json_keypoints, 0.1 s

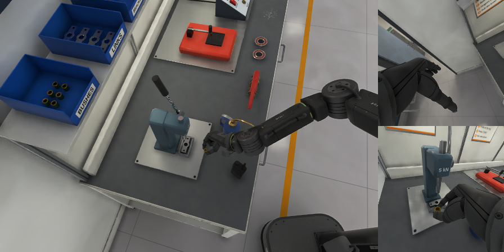R 529 -426 173, 49 23 -84, 41 -91 -1, 4, tips 12 26 105, 13 50 106, 5 37 58, -8 35 51, -18 34 46. L 498 -22 582, 0 0 -100, -100 0 0, 81, tips 13 10 103, 18 -89 104, 3 -89 105, -11 -90 102, -24 -88 86. Camera 566 -98 1058, 2 -44 -90, -99 8 -6
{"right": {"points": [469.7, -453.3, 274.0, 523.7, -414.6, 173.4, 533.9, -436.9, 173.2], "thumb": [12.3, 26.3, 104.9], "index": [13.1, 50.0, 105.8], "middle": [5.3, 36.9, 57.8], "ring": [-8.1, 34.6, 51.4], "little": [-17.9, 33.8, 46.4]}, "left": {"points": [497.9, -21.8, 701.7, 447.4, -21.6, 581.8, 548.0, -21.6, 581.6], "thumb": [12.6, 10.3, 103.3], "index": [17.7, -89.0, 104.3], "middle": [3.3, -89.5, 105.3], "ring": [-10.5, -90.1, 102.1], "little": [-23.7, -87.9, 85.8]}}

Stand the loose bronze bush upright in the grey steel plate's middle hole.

{"right": {"points": [493.0, -506.0, 222.7, 548.6, -470.3, 122.1, 556.8, -488.6, 122.1], "thumb": [13.5, 33.4, 103.5], "index": [14.1, 43.3, 103.8], "middle": [5.2, 36.8, 57.6], "ring": [-8.2, 34.7, 51.3], "little": [-17.6, 33.8, 46.4]}, "left": {"points": [497.8, -21.5, 701.6, 447.4, -21.4, 581.7, 548.0, -21.4, 581.6]}}
